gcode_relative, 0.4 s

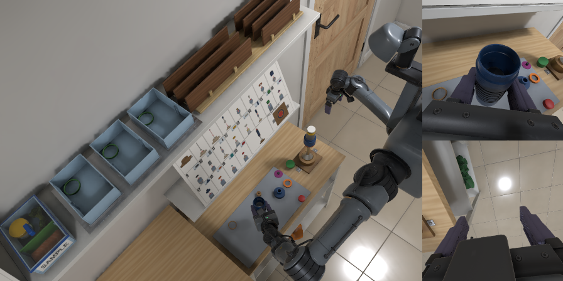R 451 -268 123, 0 0 -100, 0 -100 0, 94. L 383 419 175, 74 -45 -50, -52 -85 -1, 54. Base. Camera -17 803 1694, 45 -28 -85, -72 -67 -16

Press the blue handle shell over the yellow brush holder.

T2 G91 G1 X3.1 Y-74.1 Z54.0 A-0.2 B-0.3 C-11.2 S43.9
